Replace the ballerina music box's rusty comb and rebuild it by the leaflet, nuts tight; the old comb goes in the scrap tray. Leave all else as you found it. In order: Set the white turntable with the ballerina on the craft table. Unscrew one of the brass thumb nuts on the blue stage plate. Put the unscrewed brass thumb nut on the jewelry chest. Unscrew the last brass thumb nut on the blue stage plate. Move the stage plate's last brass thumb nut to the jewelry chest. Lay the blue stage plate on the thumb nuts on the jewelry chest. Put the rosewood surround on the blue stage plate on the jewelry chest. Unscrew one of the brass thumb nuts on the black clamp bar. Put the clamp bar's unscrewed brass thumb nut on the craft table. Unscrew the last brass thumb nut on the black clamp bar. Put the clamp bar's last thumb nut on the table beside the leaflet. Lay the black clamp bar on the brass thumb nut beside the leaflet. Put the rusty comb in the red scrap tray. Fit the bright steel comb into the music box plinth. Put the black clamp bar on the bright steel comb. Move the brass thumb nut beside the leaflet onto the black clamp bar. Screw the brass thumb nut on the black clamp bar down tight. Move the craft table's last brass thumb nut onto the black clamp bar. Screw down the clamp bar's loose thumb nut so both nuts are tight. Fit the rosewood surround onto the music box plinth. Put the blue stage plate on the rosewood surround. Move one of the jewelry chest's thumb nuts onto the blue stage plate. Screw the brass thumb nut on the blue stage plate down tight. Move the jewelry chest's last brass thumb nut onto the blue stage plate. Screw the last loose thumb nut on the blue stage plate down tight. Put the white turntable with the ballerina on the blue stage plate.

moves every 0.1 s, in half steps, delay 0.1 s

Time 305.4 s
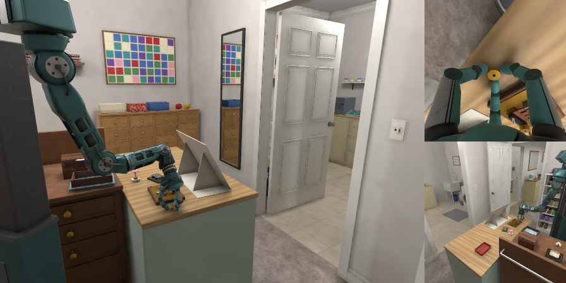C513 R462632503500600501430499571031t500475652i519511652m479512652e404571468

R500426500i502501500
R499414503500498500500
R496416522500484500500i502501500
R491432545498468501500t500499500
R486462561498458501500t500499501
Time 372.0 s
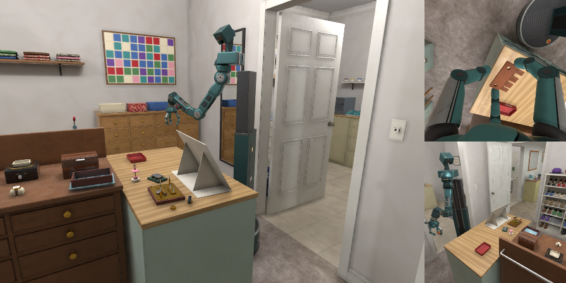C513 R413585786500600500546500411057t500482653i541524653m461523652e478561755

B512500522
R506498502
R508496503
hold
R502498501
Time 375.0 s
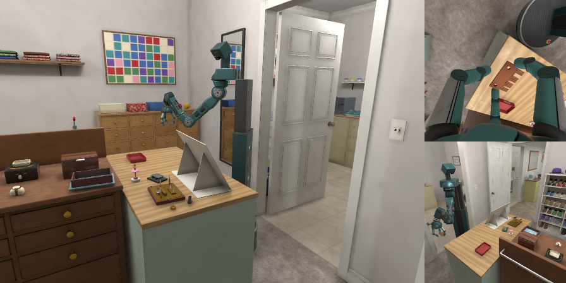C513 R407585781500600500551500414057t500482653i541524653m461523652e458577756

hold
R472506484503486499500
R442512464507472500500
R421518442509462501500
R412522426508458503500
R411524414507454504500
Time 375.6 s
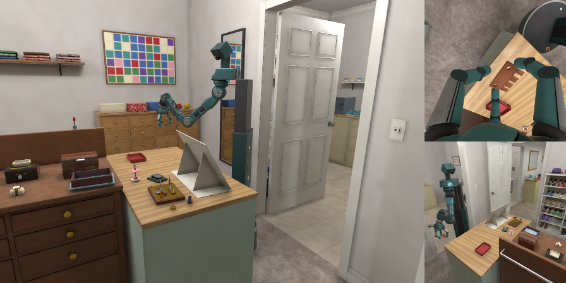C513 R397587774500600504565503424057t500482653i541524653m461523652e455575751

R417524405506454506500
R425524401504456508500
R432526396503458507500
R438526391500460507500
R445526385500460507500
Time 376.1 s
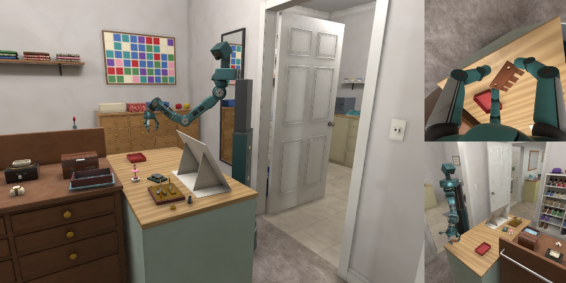C513 R375594750494600508589509456057t500482653i541524653m461523652e451572739

R454528382499462509500
R462528381497464508500
R472528377496464507500
R477526376494466508500
R486526377494468508500
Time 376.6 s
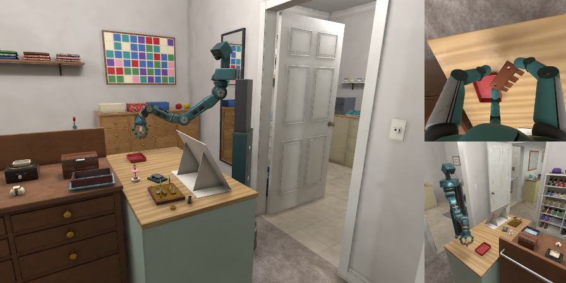C513 R363601718487599503598513489058t500482653i541524653m461523652e450568727

R493526382494468508500
R498522395494474506500
R503518413494478506500
R503514435495484504500
R505512453496488502500
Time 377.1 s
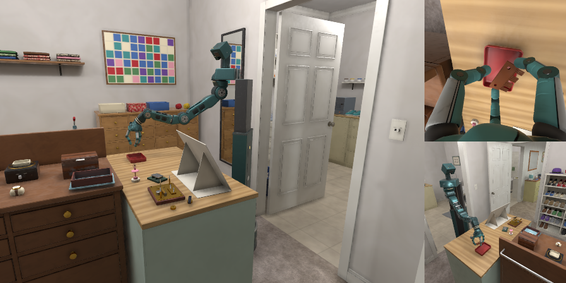C513 R361608689482598495597519514058t500482653i541524653m461523652e450565717

R502504475
R501502491499498502500
hold
hold
hold
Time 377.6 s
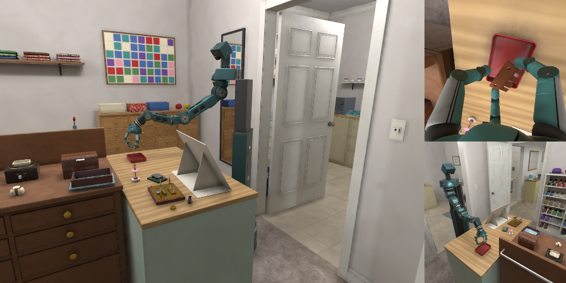C513 R362609682481598493596520519058t500482653i541524653m461523652e451564714

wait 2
R503512502497500505500
R506526502496500509500
R508540503495500511500
R507546500495500511500
R504550501496500509500
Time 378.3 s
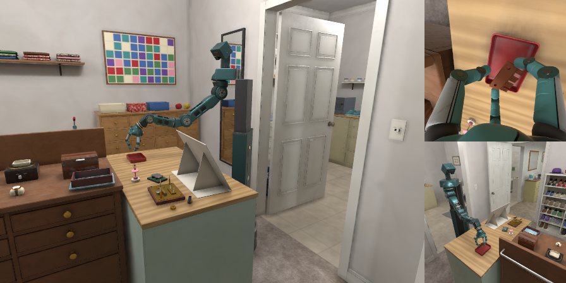C513 R363614682475596490595526518058t500482653i541524653m461523652e455570716

R503548499
R500542500
R500534500
R500524500
R502518501
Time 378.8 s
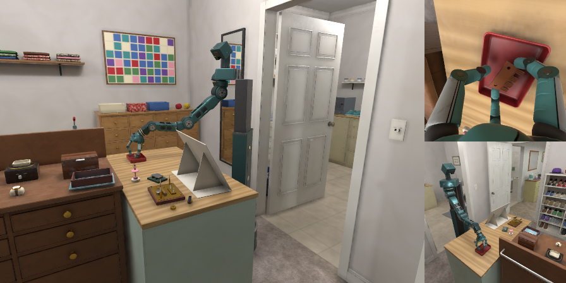C513 R363626682472595489594530518058t500482653i541524653m461523652e457573717

R502510501
hold
hold
Ri506504500m493504500
Ri507504500
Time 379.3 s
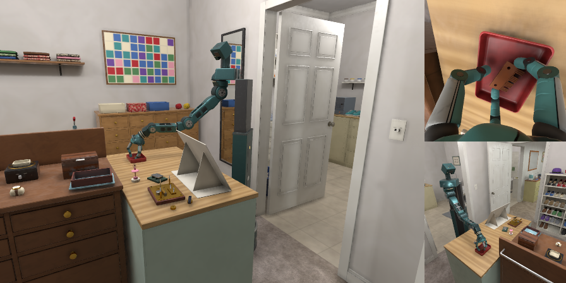C513 R363629682471595488594530518058t500482653i541524653m461523652e457573717

Ri507504500m493504500
R500500500m494503500
Ri501500500m498501500
Ri499499499
Ri497498499m501499500
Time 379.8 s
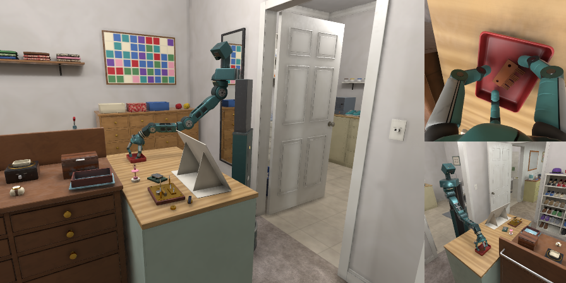C513 R363629682472595489594530518068t500482653i547527653m453527652e457573717

hold
Ri499500500
hold
Ri501501501
hold
E498501
E484508
Ri500500499 E462520
E447528
E451526
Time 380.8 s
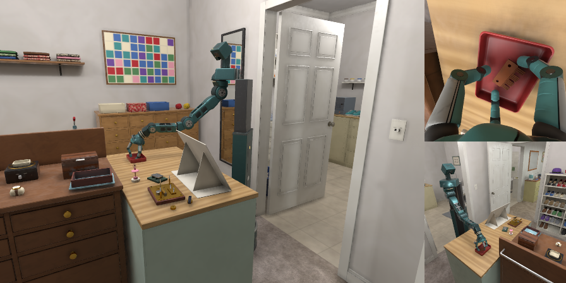C513 R363629682472595489594530518067t500482653i546527652m453527652e457573717

hold
Ri500500501
hold
hold
hold
hold
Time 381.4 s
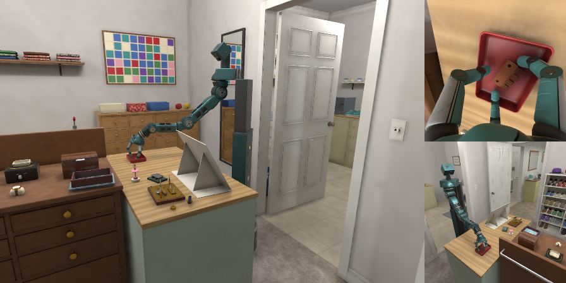C513 R363629682472595489594530518067t500482653i547527653m453527652e457573717

hold
R500494500
R500490500
R500484500
R500482500
R500478500
R500476500
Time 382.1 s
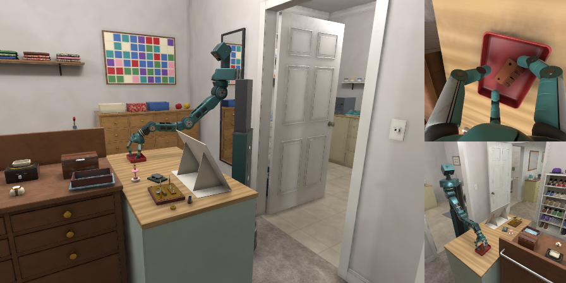C513 R363626682471595489594530518067t500482653i547527653m453527652e457573717

R500474500
R500472500
R500470500
R500470506
R494470528502506501500
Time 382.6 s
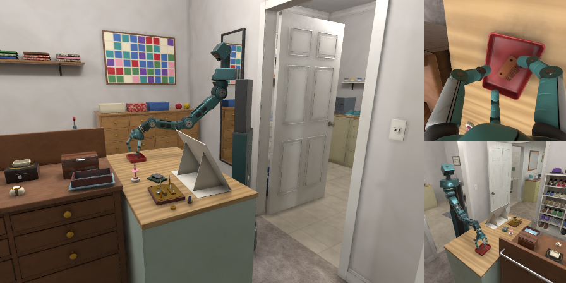C513 R363619682471595488594530518067t500482653i547527653m453527652e457573717

R488470553501514503500
R487462579501522503500
R489456596499526502500
R492452606499528502500
R499452609500528500500
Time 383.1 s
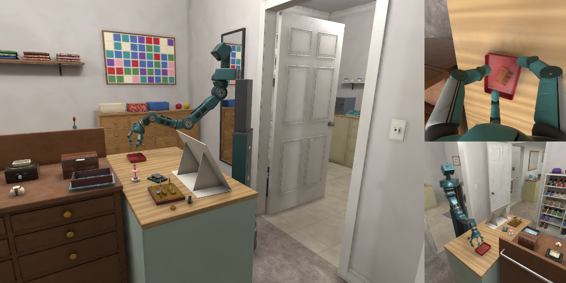C513 R361609698468595493595532504067t500482653i547527653m453527652e457575722

R505452609502530501500
R513454608499532502500
R520454606499532504500
R526454606499532504500
R533454605497534501500
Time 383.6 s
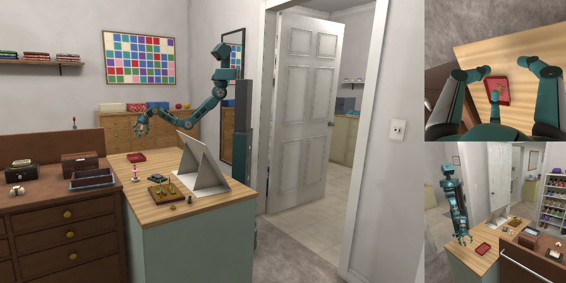C513 R363596728465594501591534477067t500482653i547527653m453527652e457577732

R537456604495534502500
R545456601494534504500
R552458599494536504500
R561460594494536504500
R566462591494538504500
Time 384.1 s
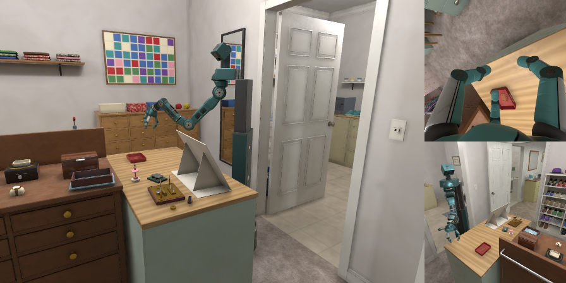C513 R374584756463593508578535448067t500482653i547527653m453527652e459580742

R570464585492538505500
R571468576492536505500
R566474562492532505500
R558480550492526505500
R546484537494520504500
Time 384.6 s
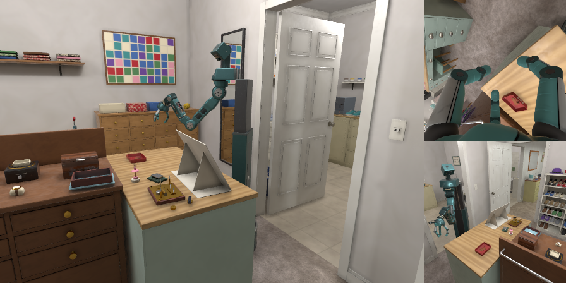C513 R392575777461591513554534423067t500482653i547527653m453527652e462582750

R533490525497516503500
R518494513
hold
hold
hold
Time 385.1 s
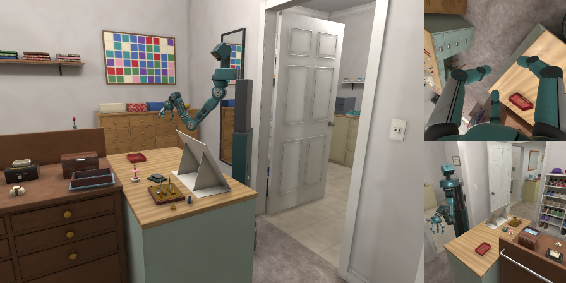C513 R400572784460590514544533416067t500482653i547527653m453527652e464583753

B498500498
B492500493
B483500485
B473501475
R509496499 B465501466
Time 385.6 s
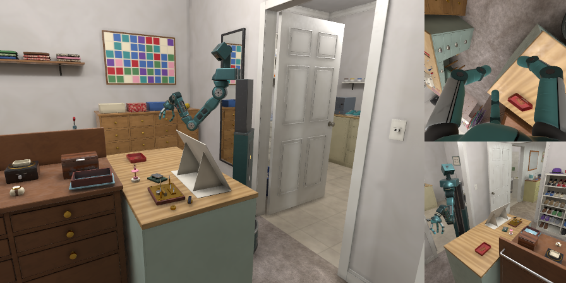C513 R403573784461591515543533416067t500482653i547527653m453527652e467583753

B457502460
B450502455
R502498501500502500500 B444503450
B439504446
B434504443
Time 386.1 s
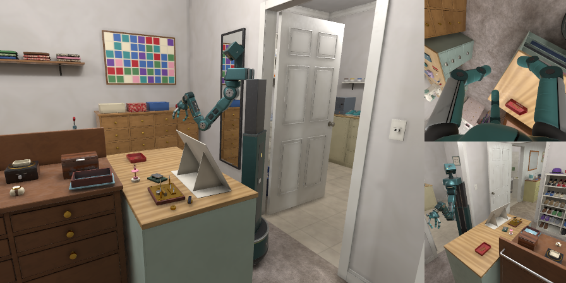C513 R434573794463591521530533410067t500482653i547527653m453527652e492583753

B431504442
B430505440
B430505440
B431505443
B432504446
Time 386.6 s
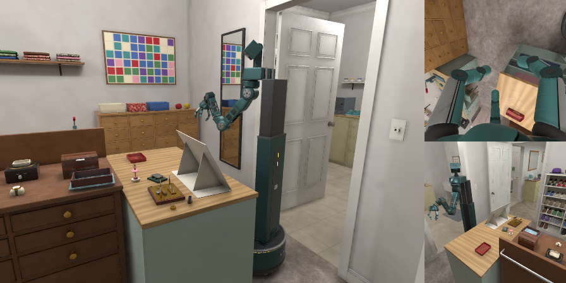C513 R484572799469591529509533406067t500482653i547527653m453527652e531583747

B436504449
B440504451
B446503456
B453503463
R494504501 B461502468
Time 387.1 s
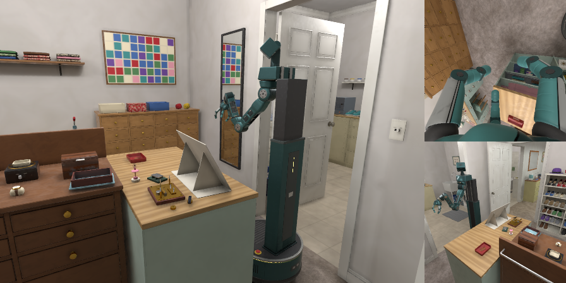C513 R528572793475590534490533406067t500482653i547527653m453527652e564583733

B468502475
B477501483
R496500501 B486501490
hold
B497501497
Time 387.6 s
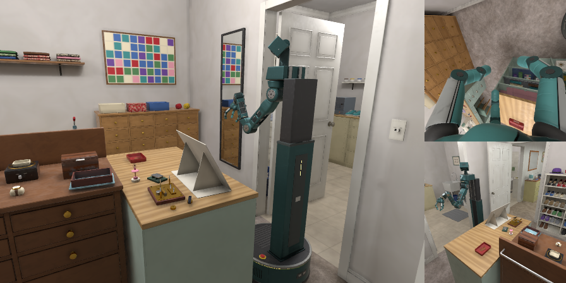C513 R547572787478590536482533407067t500482653i547527653m453527652e577583724

R497504505 B496501494
B492501491
B488501490
B484501489
B480501488
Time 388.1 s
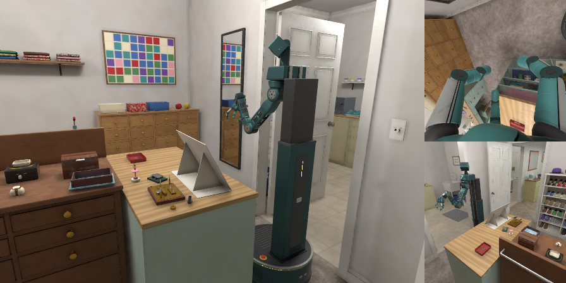C513 R551573787479591537480533408067t500482653i547527653m453527652e581583722

B477501486
B474501485
B471501483
B467501481
B464501479
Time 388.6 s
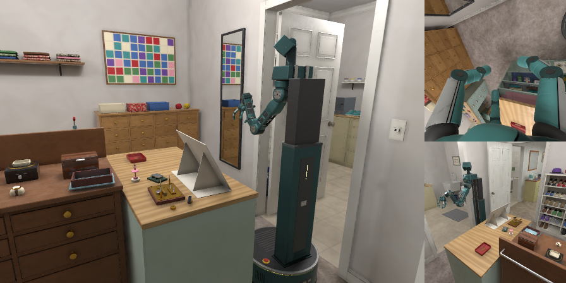C513 R567573780482591538473533409067t500482653i547527653m453527652e591583714

B461501477
B459501474
B456501471
B453501469
R502498499 B449501467
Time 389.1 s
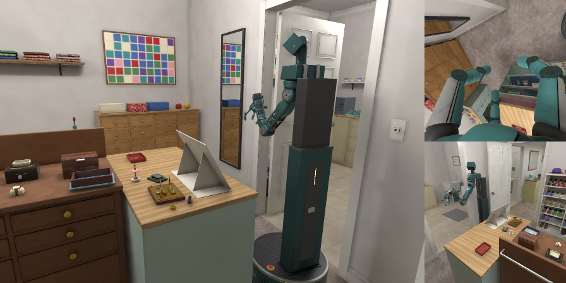C513 R590573767486591540463533413067t500482653i547527653m453527652e607583698

B447501464
B445502461
B442502458
B440502457
B438502455
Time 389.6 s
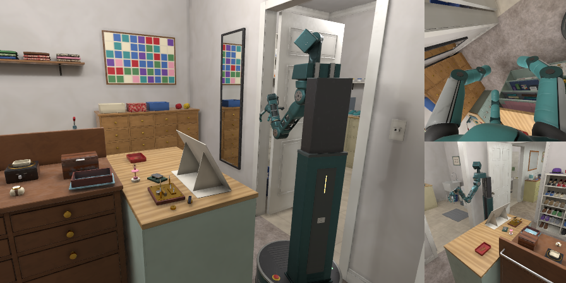C513 R619572745492591542451533419067t500482653i547527653m453527652e626583674

B436502453
B434503451
B432503449
R500500500 B430503449
B429503448
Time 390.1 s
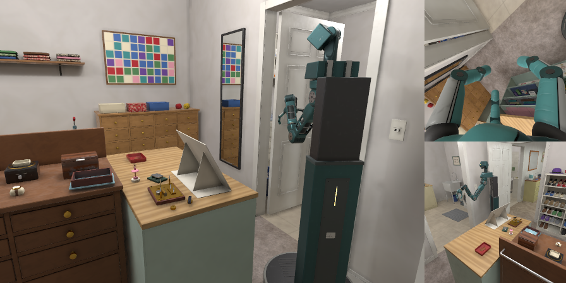C513 R649572713499591542437533430067t500482653i547527653m453527652e643583642

B428504446
B427504445
B426504445
R498500499 B425504445
B424504444
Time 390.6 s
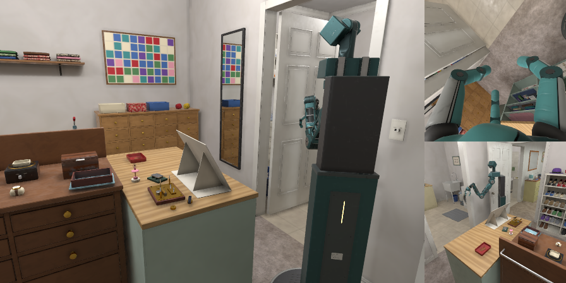C513 R676572671508591542424533444067t500482653i547527653m453527652e656583603

B424504444
B423504443
B423504443
B423505443
B423505443
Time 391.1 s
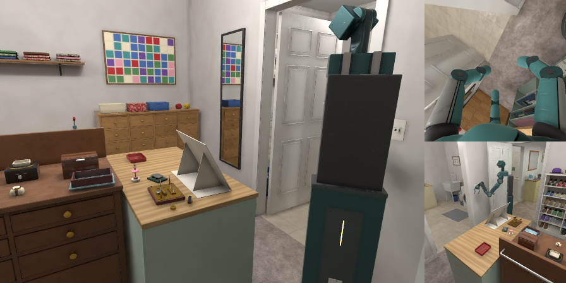C513 R694572622517591539414533461067t500482653i547527653m453527652e660583560

B424504445
B424504447
B424504445
B425504446
B427504447
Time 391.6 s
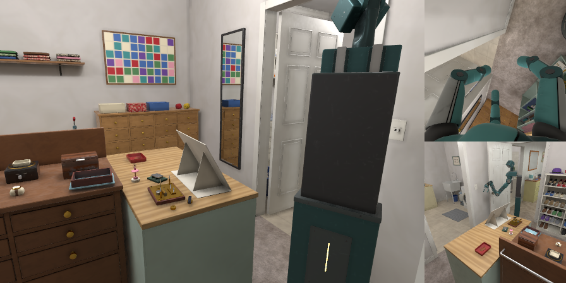C513 R701572570525591534407533481067t500482653i547527653m453527652e655583517

B428504448
B429504449
B430504450
B432503452
B433503454
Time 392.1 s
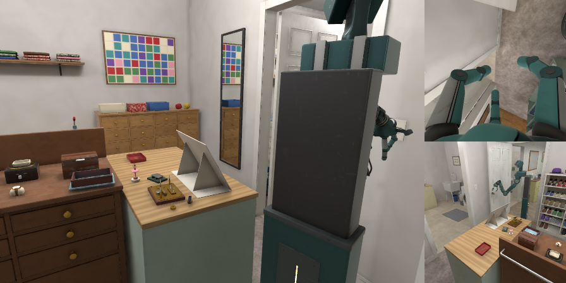C513 R698572521531591529405533500067t500482653i547527653m453527652e642583479

B435503454
B437503455
B439503457
B441502459
B444502462
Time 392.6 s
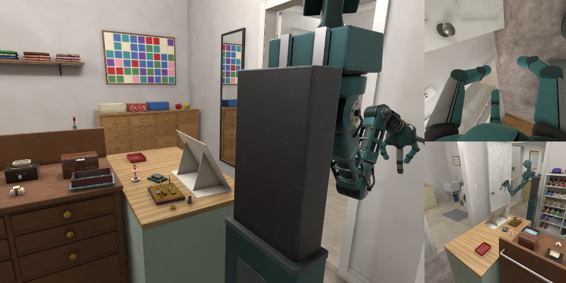C513 R686572478536591522407533517067t500482653i547527653m453527652e623583447

B446502462
B449502464
B452502466
R501500502 B454501469
B457501471
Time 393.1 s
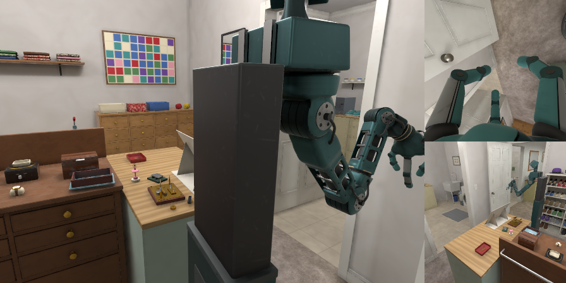C513 R671572446539590517411533531067t500482653i547527653m453527652e604583424

B460501472
B463501474
B466501477
B470501479
B473500482
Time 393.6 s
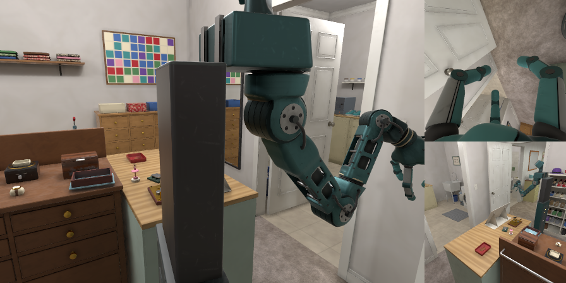C513 R657572423541590512415533541067t500482653i547527653m453527652e588583409

R500502504 B476500485
B480500486
B483500487
B486500489
B490500491
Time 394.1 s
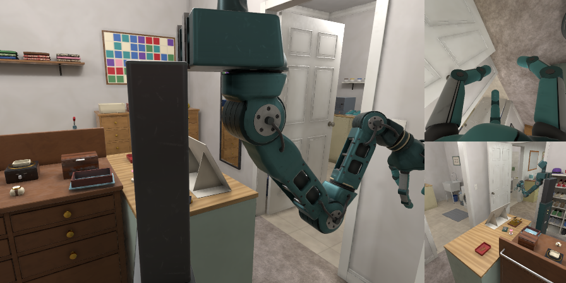C513 R647572412541590510417533546067t500482653i547527653m453527652e577583402

R502500499 B494500494
B497500496
B497500497
B493500496
B487500495
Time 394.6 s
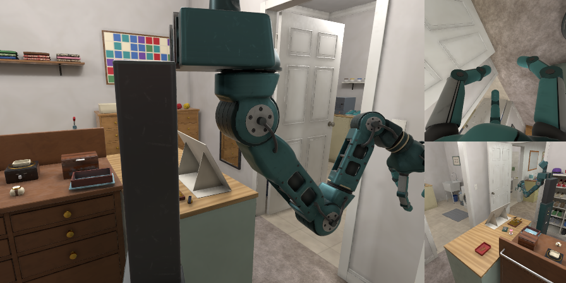C513 R644572409541591509418533547067t500482653i547527653m453527652e574583400

B481500495
B475500495
B469500493
B463500492
B457500490
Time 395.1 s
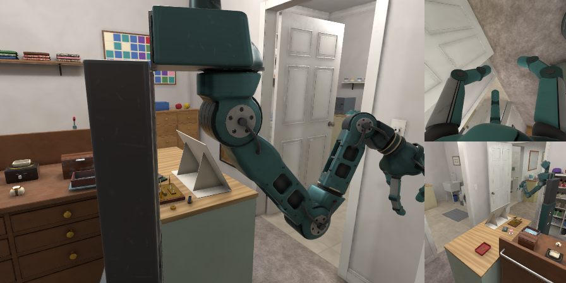C513 R634572403542591508419533549067t500482653i547527653m453527652e564583396

B453500488
B448501486
B444501485
B440501485
B436501484
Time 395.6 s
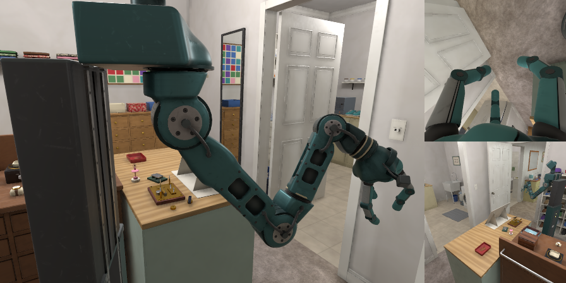C513 R610572391542591506422533553067t500482653i547527653m453527652e539583387

B433501483
B431501482
B429501481
B427501480
R500500500 B426501480
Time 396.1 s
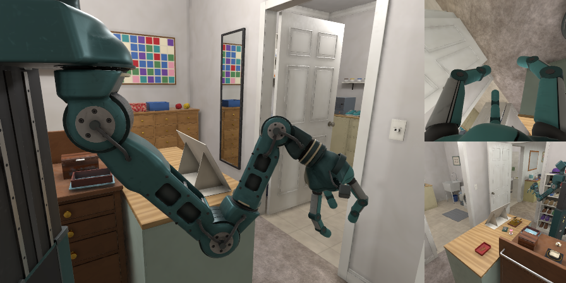C513 R575572377542591503425533558067t500482653i547527653m453527652e504583378

B426501480
B426501480
R500500500 B427501480
B428501480
B429501481
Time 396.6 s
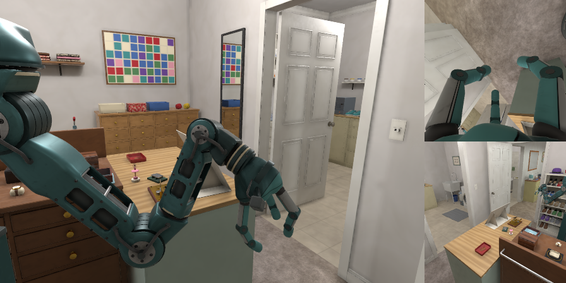C513 R535572364543591500430533563067t500482653i547527653m453527652e465583370

B431501481
B434501482
B437501483
B441501484
B445501485
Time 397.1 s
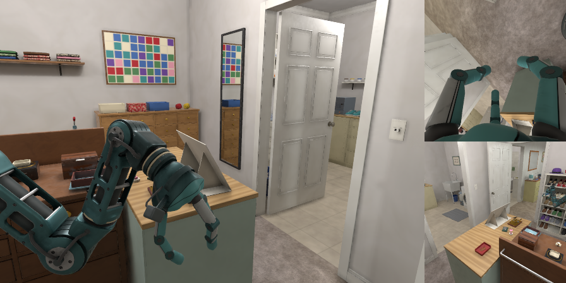C513 R498572355543590497434533568067t500482653i547527653m453527652e429583365

B450501487
B454501489
B459501490
B465501492
B471501493
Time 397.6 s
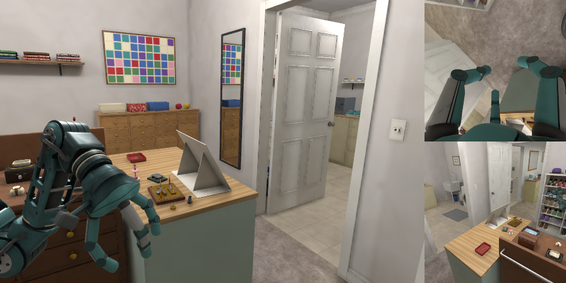C513 R471572349542590495438533571067t500482653i547527653m453527652e403583364

R504502501 B476500495
B482500497
B489500497
B495500497
hold
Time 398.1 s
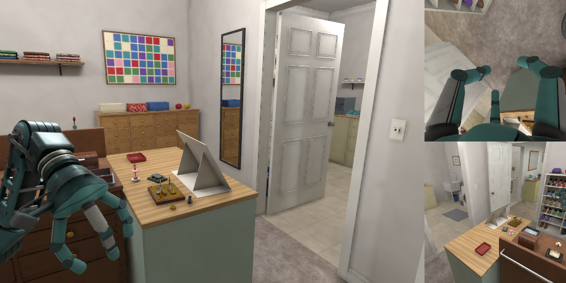C513 R459572348542590494439533572067t500482653i547527653m453527652e391583364

hold
hold
hold
hold
B500500502
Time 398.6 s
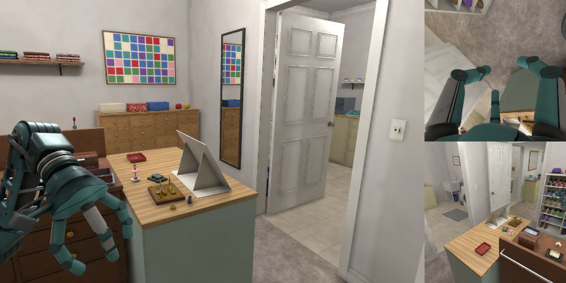C513 R460572348542591494439533572067t500482653i547527653m453527652e391583364

B501500509
B502500521
B502500533
R500500503 B503500544
R499500504 B504500553
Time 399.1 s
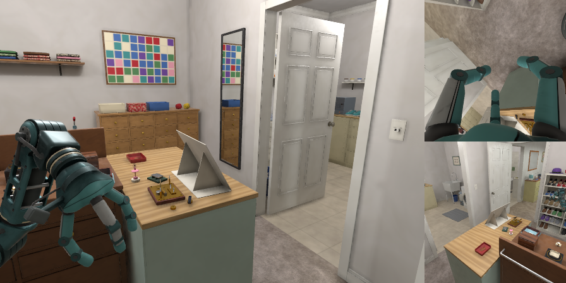C513 R461572355542591497435533569067t500482653i547527653m453527652e391583368

B505500562
B506500569
R501500501 B506500574
B506500576
B506500578
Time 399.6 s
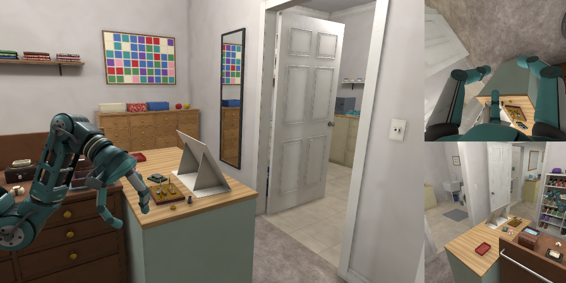C513 R462573390542591507421533552067t500482653i547527653m453527652e392583386

B506500578
B506501575
B505500570
B505500564
B504500556
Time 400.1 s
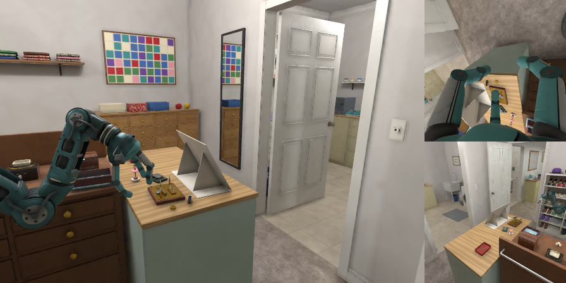C513 R452572431538591518410533528067t500482653i547527653m453527652e386583406

B504500547
R499500498 B503500536
B502500524
R501500498 B501500512
R503500495 B504500506
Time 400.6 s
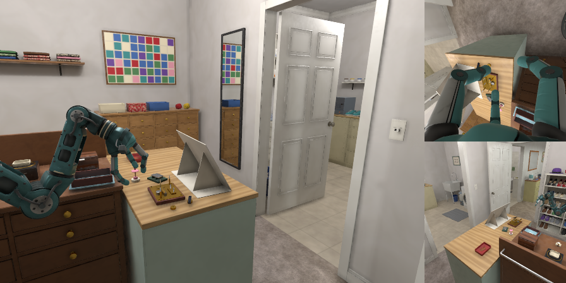C513 R442573452535591524406533513067t500482653i547527653m453527652e380583417

B511500510
B522501520
R504502507 B534501530
B544502538
B552502545
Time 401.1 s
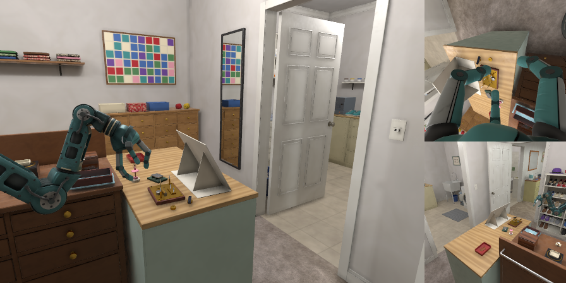C513 R443572463534590527406533507067t500482653i547527653m453527652e384583425

R501504504 B558503551
B564503556
R498500502 B566504559
B567504560
B566504558
